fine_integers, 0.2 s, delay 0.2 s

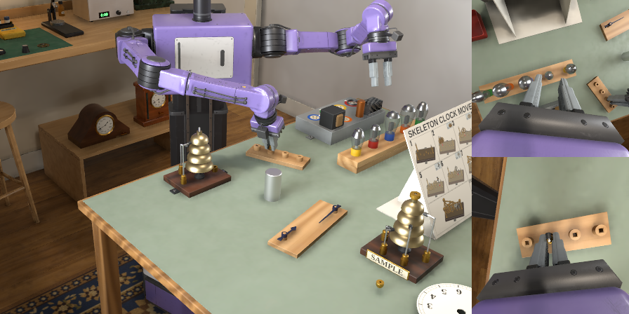R 389 190 47, -32 24 -92, 59 81 0, 13. L 405 526 258, 41 4 -91, 10 -99 0, 34. Base. Camera 2053 -203 917, -87 15 -47, 15 99 3
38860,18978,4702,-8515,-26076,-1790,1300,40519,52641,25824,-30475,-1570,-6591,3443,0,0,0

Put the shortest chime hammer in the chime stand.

39134,18532,6773,-9770,-25612,-2127,0,40515,52639,25826,-30475,-1570,-6592,3443,1,0,0
